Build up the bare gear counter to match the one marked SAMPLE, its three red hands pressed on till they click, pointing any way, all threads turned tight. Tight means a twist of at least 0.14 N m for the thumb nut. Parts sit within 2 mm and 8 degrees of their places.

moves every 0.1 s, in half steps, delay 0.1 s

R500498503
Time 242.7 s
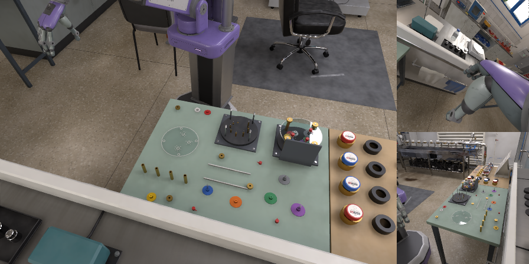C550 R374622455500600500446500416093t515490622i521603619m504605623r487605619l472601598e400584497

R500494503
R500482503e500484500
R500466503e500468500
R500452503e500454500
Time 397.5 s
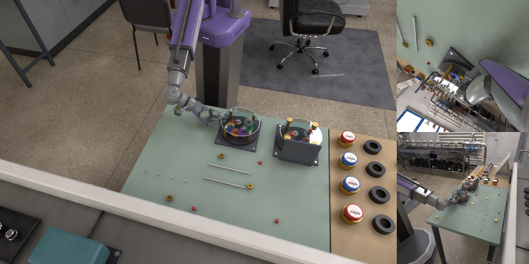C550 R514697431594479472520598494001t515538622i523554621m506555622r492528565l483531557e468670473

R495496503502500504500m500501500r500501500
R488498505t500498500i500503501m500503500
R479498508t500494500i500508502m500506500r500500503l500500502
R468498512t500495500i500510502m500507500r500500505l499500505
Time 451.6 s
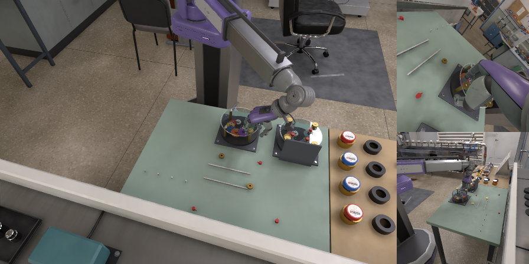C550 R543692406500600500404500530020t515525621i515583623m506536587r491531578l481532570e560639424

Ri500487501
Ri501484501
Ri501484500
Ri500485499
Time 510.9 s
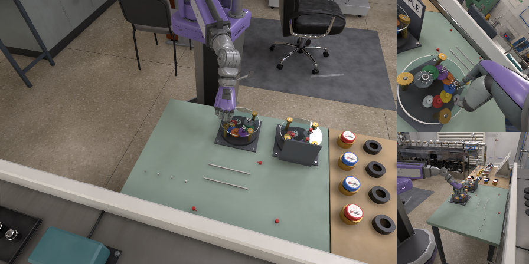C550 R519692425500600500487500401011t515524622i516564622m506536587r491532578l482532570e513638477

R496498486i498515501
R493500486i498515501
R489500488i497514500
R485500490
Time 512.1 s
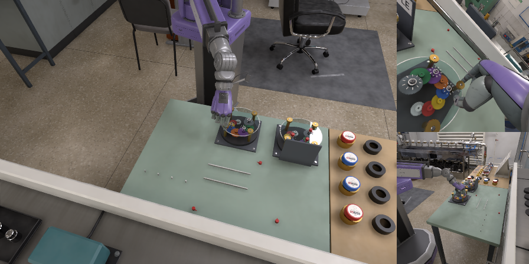C550 R515692420500600500487500401017t515524622i514575623m506536587r491532578l482532570e510638473

R492498512i501492500
R495498514i501492499
R497498516i501491499
R500498518i501490499
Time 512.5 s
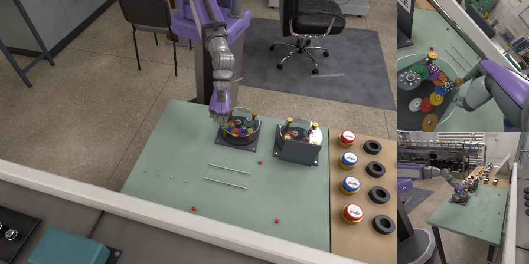C550 R514692422500600500487500401017t515524622i514575623m506536587r491532578l482532570e509638475

R503498518i502489499
R508500515i502490499
R511500512i502489499
R515498510i502490499
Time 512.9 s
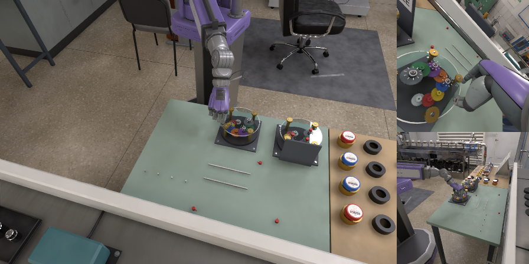C550 R513692425500600500486500401016t515524622i514572623m506536587r491532578l482532570e509638477

R499498502500500500500i502494499
R499498502
R499498502
Ri500500501
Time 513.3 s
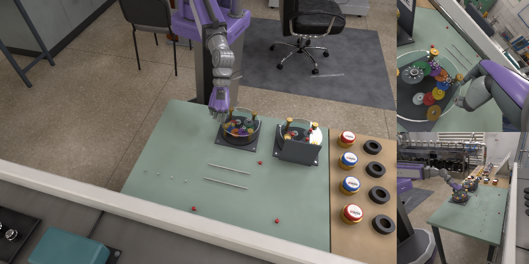C550 R514692425500600500486500401012t515524622i516565622m506536587r491532578l482532570e509638478

Ri500502501
R499498502500498500500i500503501
Ri500504500
R496498505i499505500
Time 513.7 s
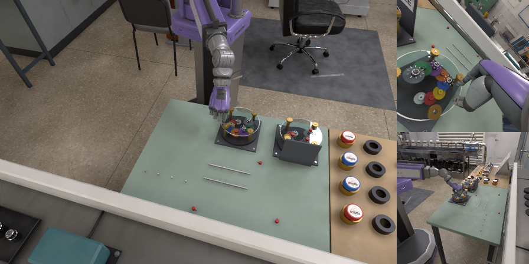C550 R514692425500600500486500401012t515524622i516565623m506536587r491532578l482532570e509638478

R495496506i499506500
R493486505i499506500
R496472502i500503500
R497466503i500501500
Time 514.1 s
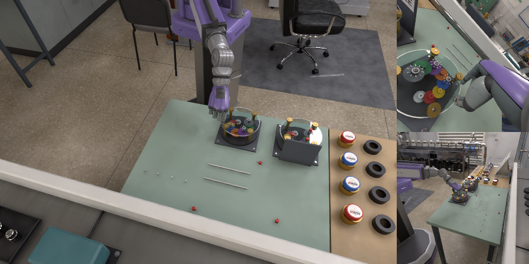C550 R513691426500600500487500401014t515524622i515570623m506536587r491532578l482532570e508637479

R499468502
R499480502
hold
hold
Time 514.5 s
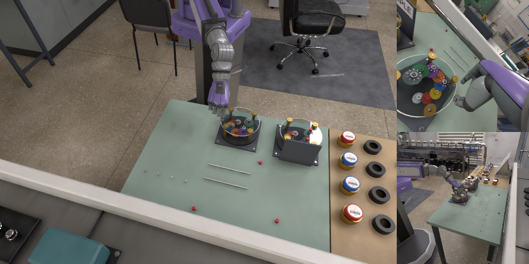C550 R513685426500600500487500401015t515524622i515571623m506536587r491532578l482532570e508633479

R499498502
hold
hold
R497498500
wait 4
Rt500494501i499507500
Rt500483502i499519499
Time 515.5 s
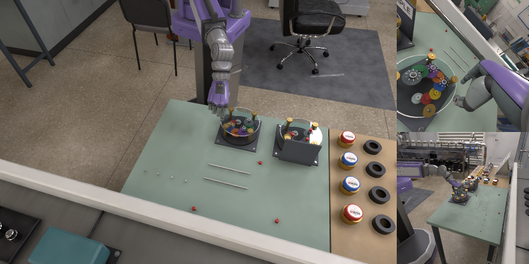C550 R513685426500600500487500401015t515524622i515571623m506536587r491532578l482532570e508633479

Rt500475501i500527497
Rt501475499i501525495
Rt500481498
Rt500489498
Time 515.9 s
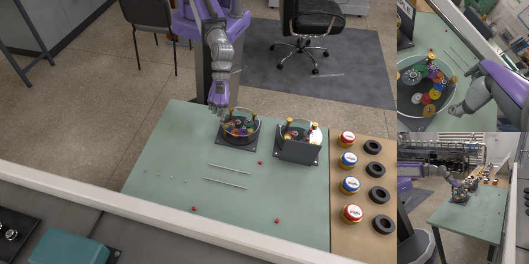C550 R513685426500600500487500401055t515498623i515600620m506536587r491532578l482532570e508633479

hold
hold
R499490502t500502500i500498501
R499482502t500506500i500494502
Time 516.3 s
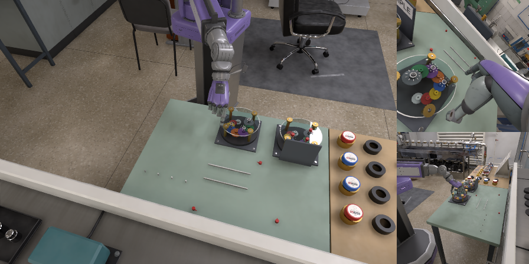C550 R513685426500600500487500401065t515490622i516603619m506536587r491532578l482532570e508633479

R497482503t500509500i500491502
R497488503500498500500t500511500i500490503
R500492500500492500500t500510498i499491499
R500496497500484500500t500511491i499491494
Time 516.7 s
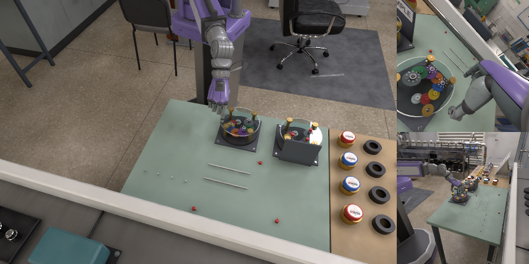C550 R513682426500600500488500401049t515501622i516593621m506536587r491532578l482532570e508631479

R501498496500468500500t500511487i500491489
R502498491500452500500t501509487i502491485
R502498489498440499500t501509491i502490489
R502498486500432497500t501509494i501490494
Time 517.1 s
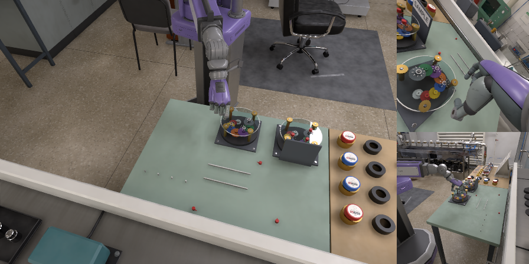C550 R513682424499600500513500401029t516514609i516581609m506536587r491532578l482532570e504630477

R503498487501428498500t501510496i501490498
R505498486500426500500t501506498i501495498m500500499r500499499l501500500
R505498486498426499500t500501500i500499500m500501500r500499500l500500501
R503498484500426497500t500501500i500499500
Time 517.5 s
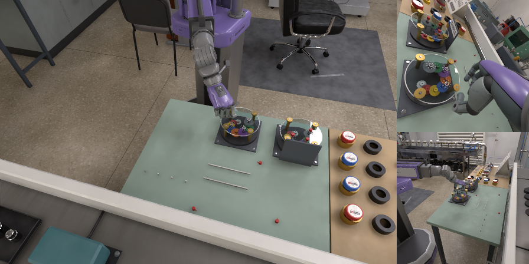C550 R514682422499600500558501419014t517524604i517571604m506536586r492531578l482532570e495630469

R503498484501428498500t500505499i500494499m500500499r500500498l500500499
R503498487501428498500t501513496i502486495m500498496r500499496l501500497
R502498489501436498500t500499500i500500501m500500501r500500499l500501501
R501498490501446498500t500497501i499504502r500500501
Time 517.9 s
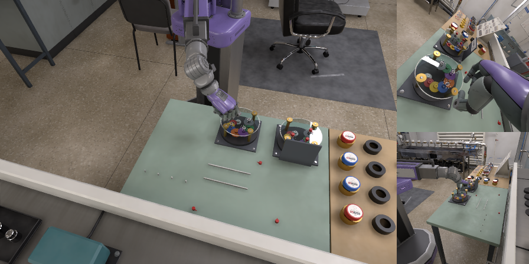C550 R515682418499600500590500456003t517531602i519563602m506535584r492531576l482532568e489631455

R502498494501464498500l500501502
R503498497501476498500
Rt500499500
hold
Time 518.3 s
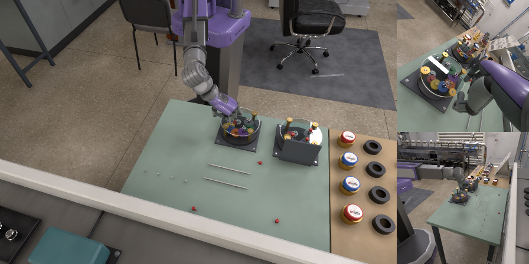C550 R516682417500600500598500478012t517526604i517569605m506536587r492531578l482533570e488631445

R499502502
R499512502m500500499
R499528502
R497542503
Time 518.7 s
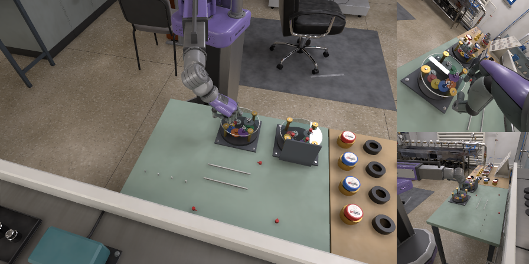C550 R516684417500600500598500479012t517526604i517569605m506536587r492531578l482533570e488632444

R499552504
R500550503
R500538503
R499522502
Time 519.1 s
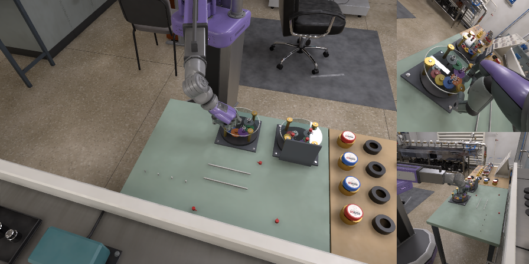C550 R516694417500600500598500479012t517526604i517569605m506536586r492531578l482533570e488640444

R499508502
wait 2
Rt500502500i500498500
Rt501505500i501495499
R499498502
